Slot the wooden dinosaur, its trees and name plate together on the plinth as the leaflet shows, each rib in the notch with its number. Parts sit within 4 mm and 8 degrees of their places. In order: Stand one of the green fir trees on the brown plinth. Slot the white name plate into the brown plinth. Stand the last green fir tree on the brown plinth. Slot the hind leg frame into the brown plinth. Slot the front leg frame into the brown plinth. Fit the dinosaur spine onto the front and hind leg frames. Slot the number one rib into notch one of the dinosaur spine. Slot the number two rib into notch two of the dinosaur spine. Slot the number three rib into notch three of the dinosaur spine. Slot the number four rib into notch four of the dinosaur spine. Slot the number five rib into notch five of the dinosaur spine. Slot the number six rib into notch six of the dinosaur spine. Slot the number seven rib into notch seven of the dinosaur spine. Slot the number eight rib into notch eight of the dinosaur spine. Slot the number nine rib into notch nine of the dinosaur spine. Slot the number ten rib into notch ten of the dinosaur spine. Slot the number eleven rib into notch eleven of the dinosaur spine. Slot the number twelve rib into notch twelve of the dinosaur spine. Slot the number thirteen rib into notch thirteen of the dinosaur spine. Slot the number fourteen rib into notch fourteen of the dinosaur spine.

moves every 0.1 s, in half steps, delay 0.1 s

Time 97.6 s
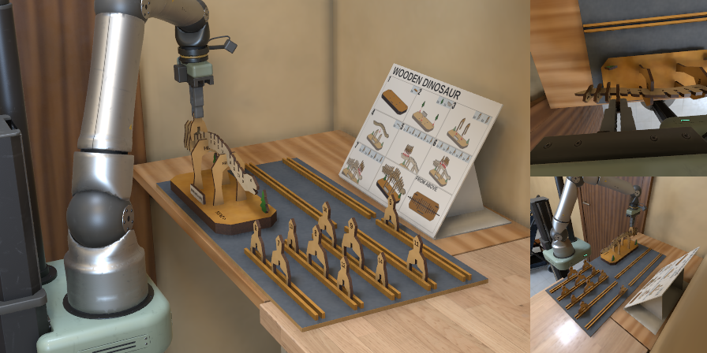C521 R457645735500600500542500409005e434567649

hold
R501506498
R501514498
R501520498
R500522500
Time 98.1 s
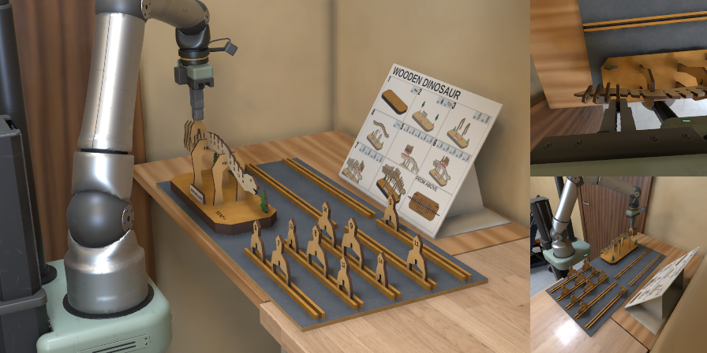C521 R457646735500600501542501409005e434567649

R500520500
R500518500
R500516500
R500512500
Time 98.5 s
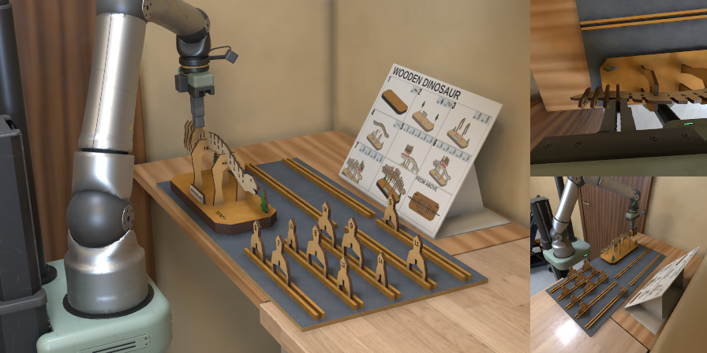C521 R457651735500600501542501409005e434568650

R500506500
hold
hold
R500500500500500500510
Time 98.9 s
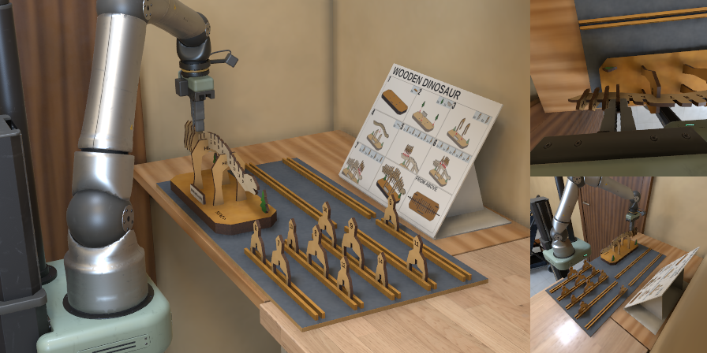C521 R457652735500600501542501409005e434568651

R500500500500500500507
R500496500
R500480500
R500464500
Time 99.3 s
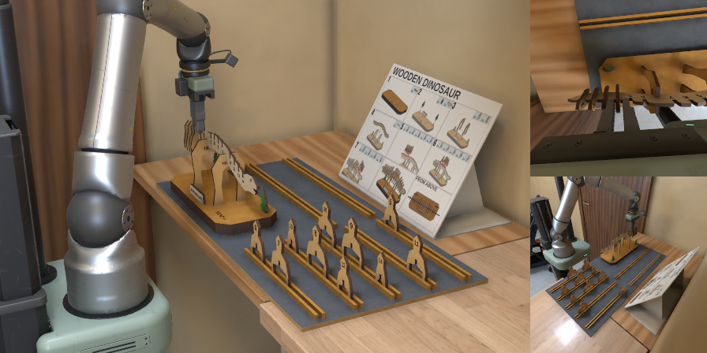C521 R457652735500600501542501409012e434567650

R503456497
R507458495500502500500
R523470485500508500500
R540480474500514500522
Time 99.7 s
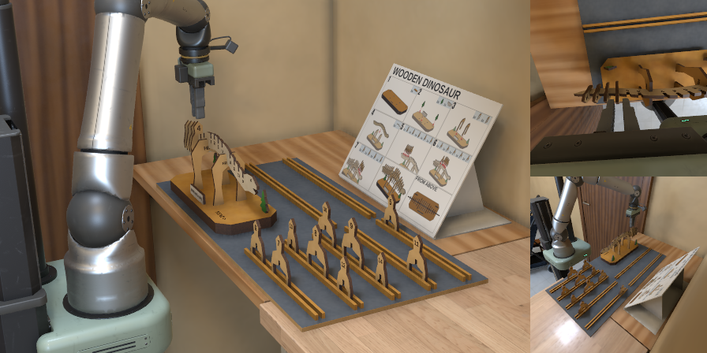C521 R457644734500600501542501409012e434566648

R563488459500520500500
R576496449500524500500
R586506441500526500500
R588510438500528500500
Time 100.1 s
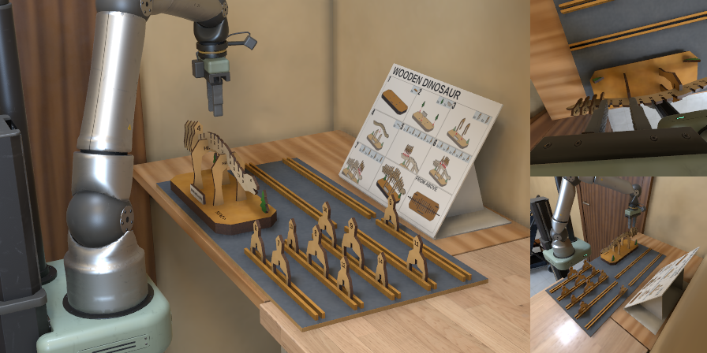C521 R470641726500600501528501404034e436565643

R588516438499528502500
R588518441500528500500
R588522441498530499500
R588524438498530499500
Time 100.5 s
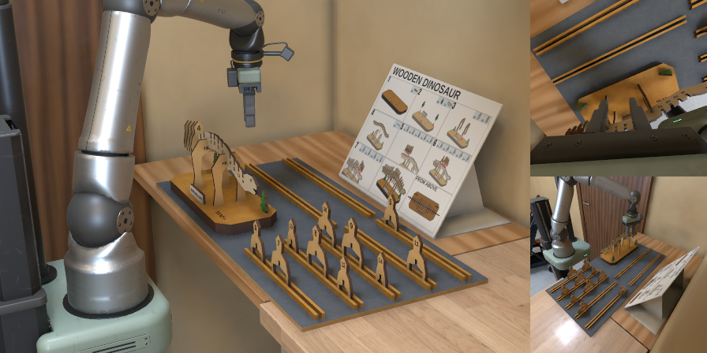C521 R489644712500600501507501400034e440564639

R590528439500528500500
R590528439500528500500
R588528441500528500500
R588528441498528499500
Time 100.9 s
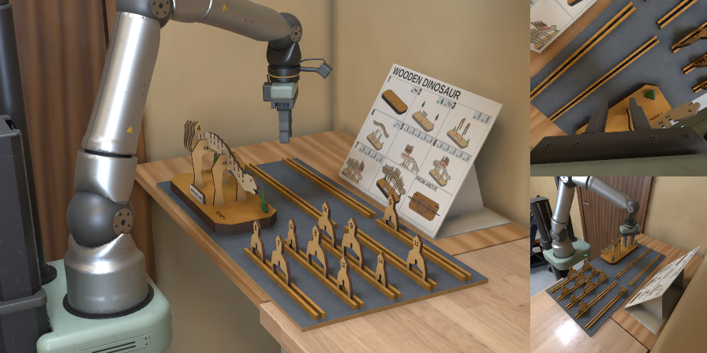C521 R509650699500600501485500401034e446565639

R590530439498528499500
R588530441500528500500
R590528439500530500500
R587528440500530500500e548526514
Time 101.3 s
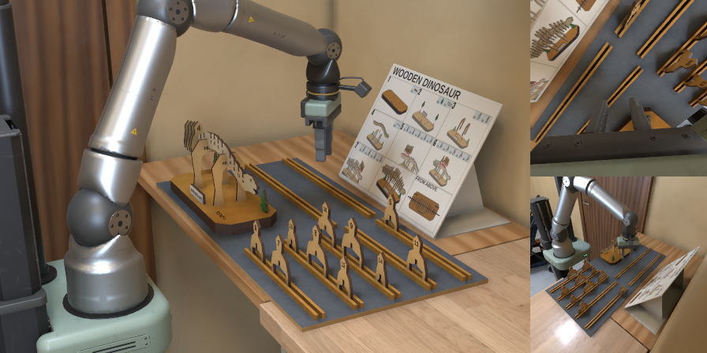C521 R531657684499600500461500408034e458570642

R587528440500528500500
R586526441500528497500
R580522445500526497500
R567520454500520500500
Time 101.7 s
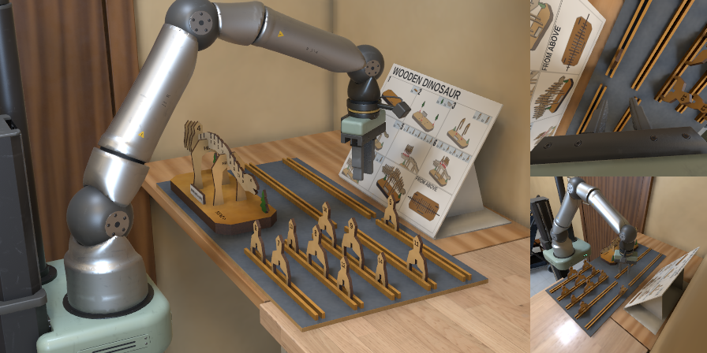C521 R550663671500600500442500418034e470577643

R547518469500514500500
R529512480500510500500
R512504492
R504502498
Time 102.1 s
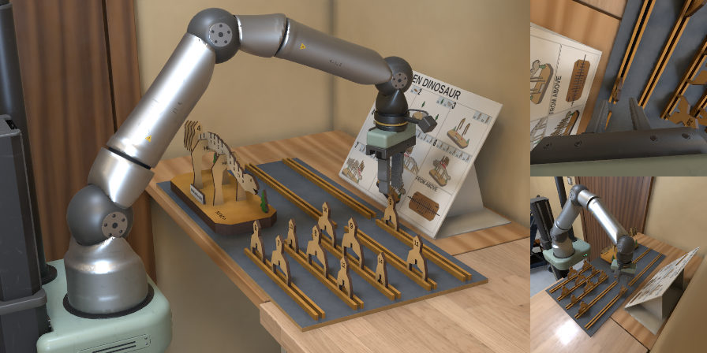C521 R559666665499600500434500425034e476581643

hold
hold
R500514500500516500500
R499528502500532500500
R500534503500536500500
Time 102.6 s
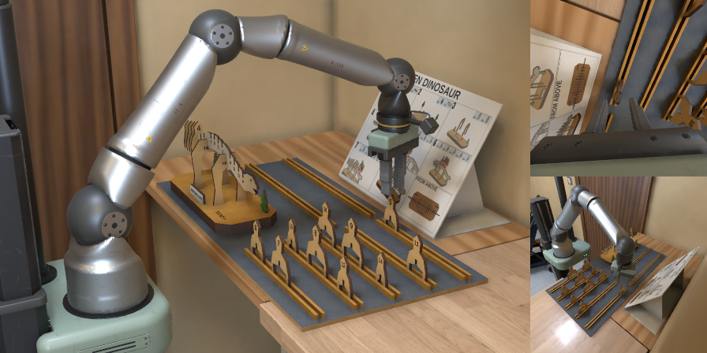C521 R559667665500600500431500428034e476581644

R500528500500536500500
R500518500500536500500
R500510500500534500500
R500506500500522500500
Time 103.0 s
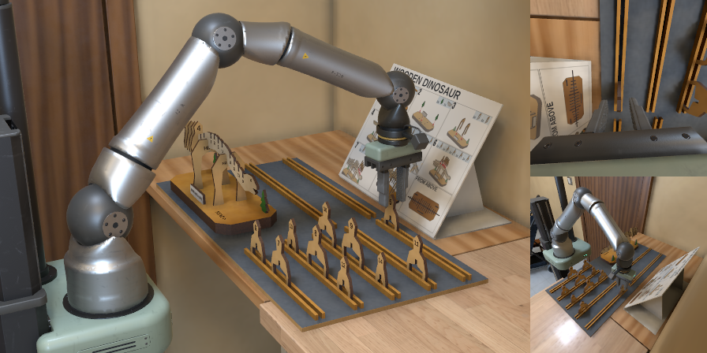C521 R559673665499600500412500452034e476584647

hold
hold
R500498500500500500484
hold
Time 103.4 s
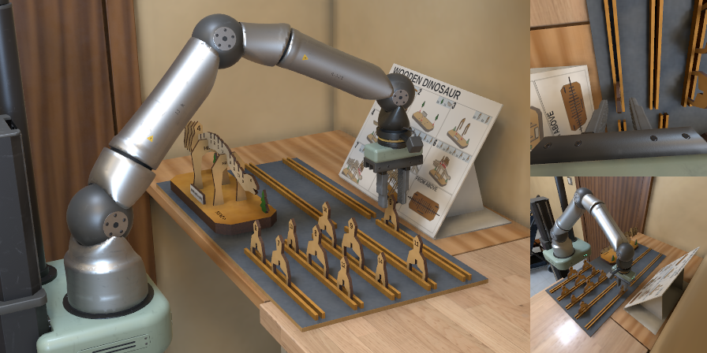C521 R559674665500600500409500458034e476584647

hold
hold
R500500500500500500482
hold
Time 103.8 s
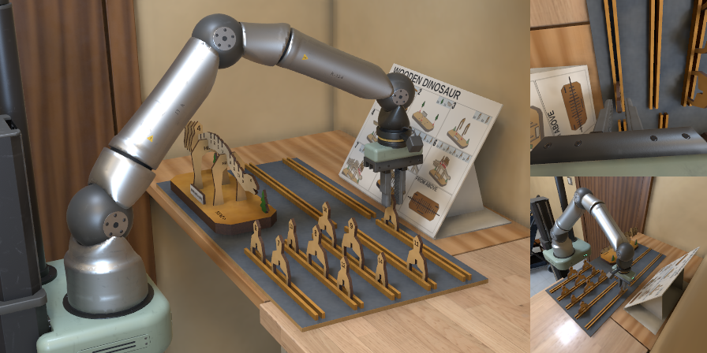C521 R559673665500600500409500458006e476584647

hold
hold
R500498500
R500480500
R497458500500498500500
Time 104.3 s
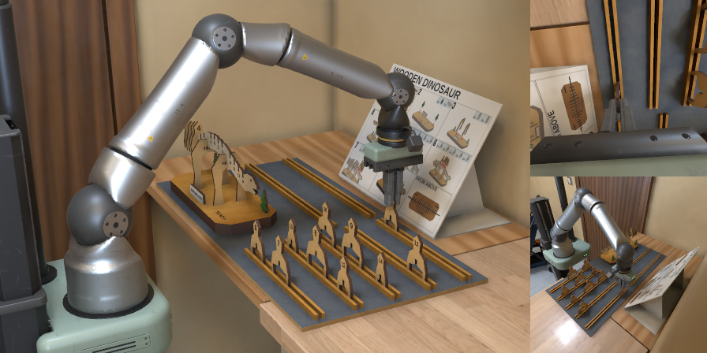C521 R559673665499600500409500458005e476584647

R491446505500496500500
R481444513500492500500
R464446525500482500500
R444446536500474500500
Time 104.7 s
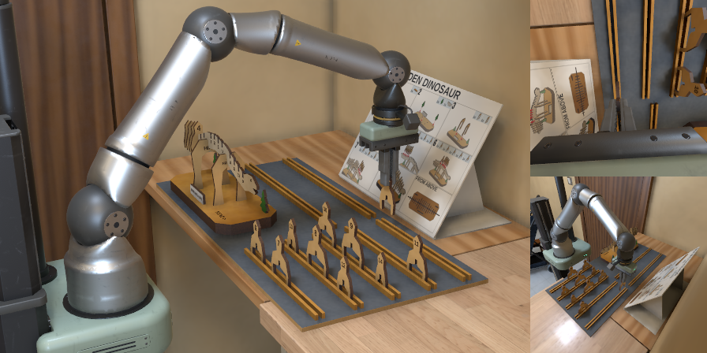C521 R555660668500600501413500452005e470578645

R427446546500468500500
R421446551500464500500
R417446553499464502500
R417446553499464502500
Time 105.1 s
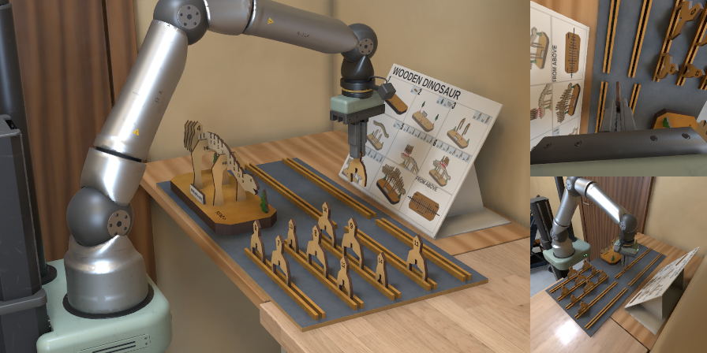C521 R538648678500600500428500431005e457570642

R417448556500462500500
R418448554500462500500
R417452553499462502500
R417454553500464503500
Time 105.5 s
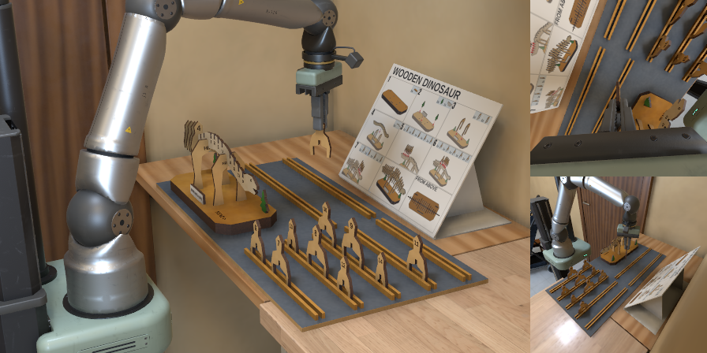C521 R522638689500600500447500415005e449566639

R417456553502464501500
R418460554500462500500
R418464554500462500500
R418470554500464500500
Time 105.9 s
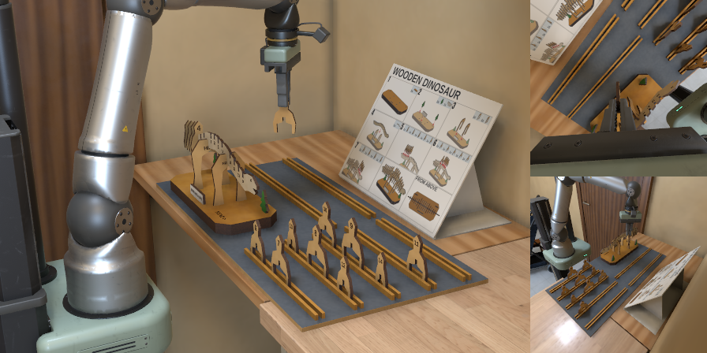C521 R504629701500600500474500403005e442563636

R417474553500464500500
R417482553499462502500
R418492554500462503500
R418500554502464501500
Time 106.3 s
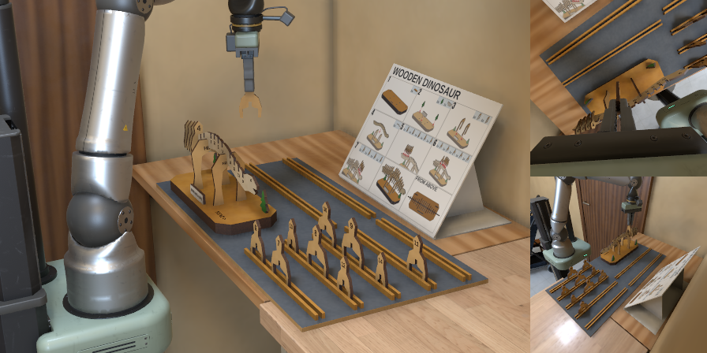C521 R483624714499600500506500400005e436562637

R418510554500464500500
R420520553500464500500
R426534548500468500500
R437544538500472500500
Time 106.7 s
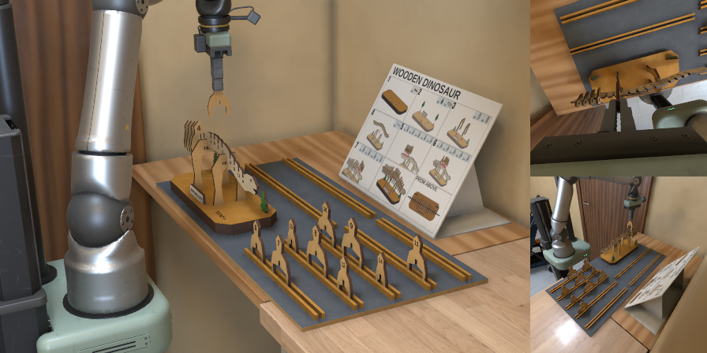C521 R466628725500600499532499405005e434563641

R456554528502480501500
R475558518502488501500
R488550508500494500500
R496538502
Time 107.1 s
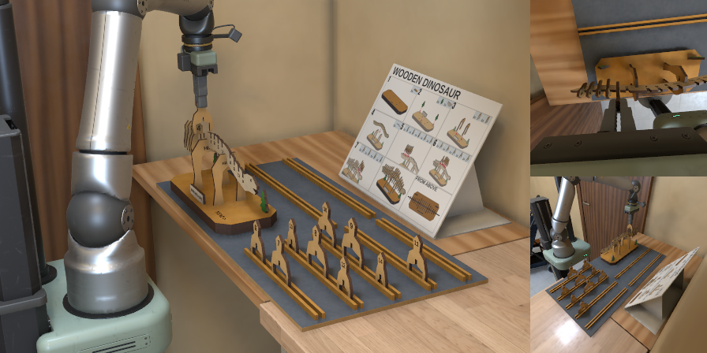C521 R459638730499600500542500409005e433564644

R500520500
hold
hold
R500508500
R500516500
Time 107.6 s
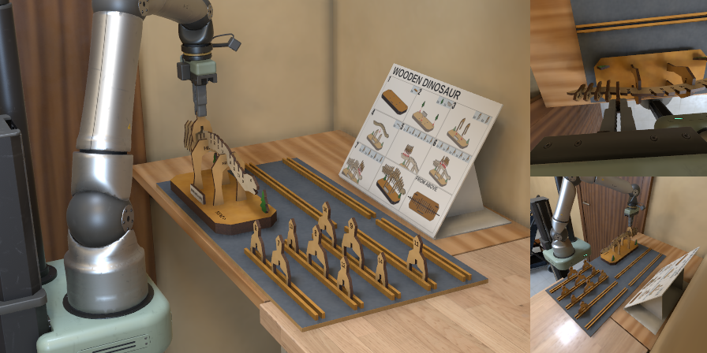C521 R459642730500600499542500409005e433565645

R500520500e495502506
R501520498e495502506
R500520500
R500520500
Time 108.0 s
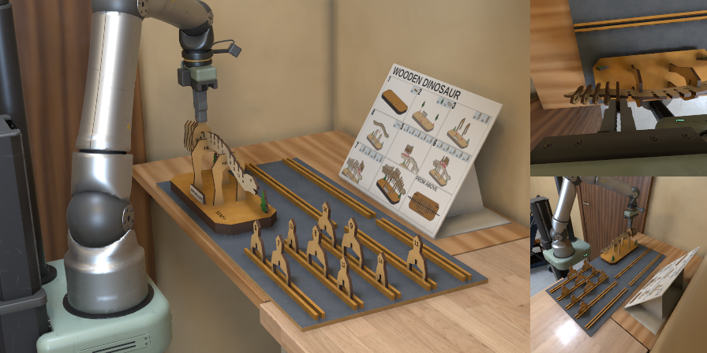C521 R459647730500600500542500409005e433565647

R500516500
R500512500
hold
hold
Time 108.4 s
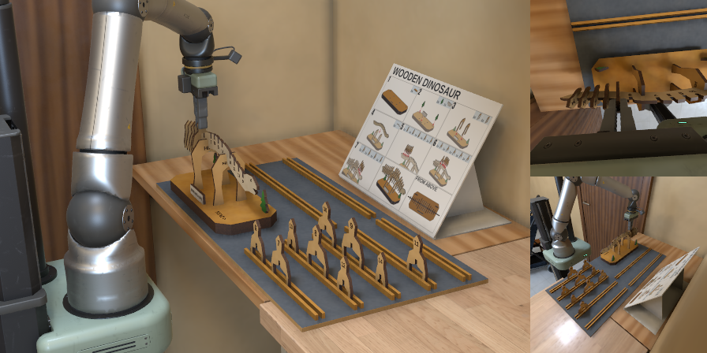C521 R459650730500600499542500409005e433566647

hold
R500500500500500500510
R500500500500500500507
hold
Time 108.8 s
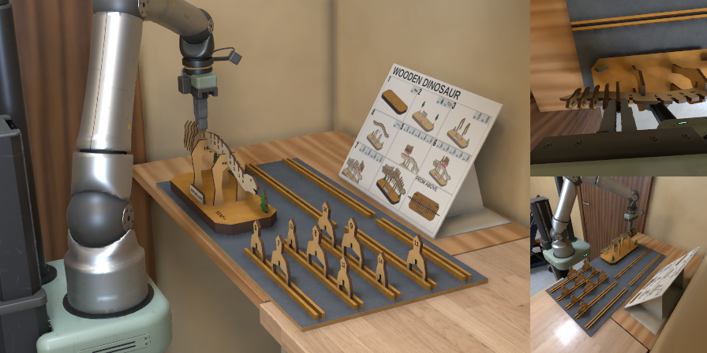C521 R459650730500600499542500409014e433566647

hold
R500492500
R500476500
R501464498
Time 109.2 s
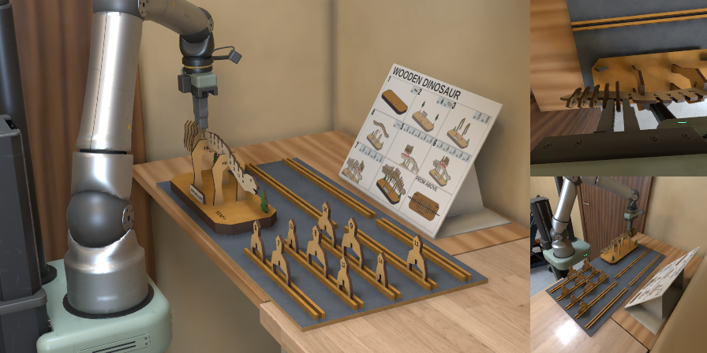C521 R459649730500600499542500409012e433566647

R503460497
R508466491500504500500
R515474479500508500500
R525484464500514500522
